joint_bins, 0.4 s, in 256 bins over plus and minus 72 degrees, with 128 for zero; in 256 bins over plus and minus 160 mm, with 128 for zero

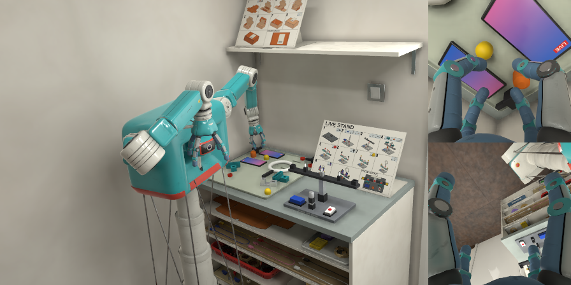R joints 92 66 -44 128 124 -108 1, 285 -209 453, 0 0 -100, 0 100 0, 126, tips 0 -73 123, 72 0 123, 0 72 123, -72 0 123. L joints 11 110 -117 81 -138 -33 -59, -40 758 91, 11 6 -99, -29 -95 -9, 46, tips 0 30 124, 30 0 123, 0 -30 123, -30 0 123. Torso joints 566. Base. Camera 1040 -1264 961, -53 78 -34, 84 53 -11

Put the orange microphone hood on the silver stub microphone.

128 128 128 128 128 128 128 255 128 128 128 128 128 128 128 128 128 128 128 128 118 108 122 100 126 112 146 93 128 128 128 128 128 128 128 128 128 128 128 128 128 128 128 128
